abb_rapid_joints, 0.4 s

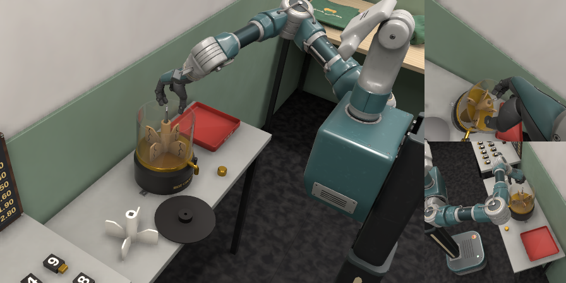R joints 109 25 -100 105 -110 81 -92, 551 19 324, -2 0 -100, 100 -10 -2, 50, tips 15 14 124, 24 79 125, 6 79 126, -10 40 66, -21 39 60. Torso joints 711. Base. Camera -39 868 1054, 36 -68 -64, -84 -53 10
MoveAbsJ [109.1,25.1,-100.3,105.3,-110.1,81.1,-91.7], vmax, fine, tool0;
g_MoveTo 50.3;
Set_thumb [15.2,13.8,124.5];
Set_index [24.0,79.1,125.2];
Set_middle [5.9,79.1,125.6];
Set_ring [-9.6,39.9,66.3];
Set_little [-20.9,38.6,59.8];
Set_torso [711.0];
Set_base [0.0,0.0,0.0];

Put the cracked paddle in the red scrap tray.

MoveAbsJ [104.5,27.3,-103.0,100.7,-114.9,75.5,-95.8], vmax, fine, tool0;
g_MoveTo 43.1;
Set_thumb [15.2,21.5,123.5];
Set_index [23.5,75.4,124.7];
Set_middle [5.9,74.9,124.6];
Set_ring [-9.6,40.3,65.4];
Set_little [-21.4,38.7,59.0];
Set_base [0.0,-0.1,0.0];
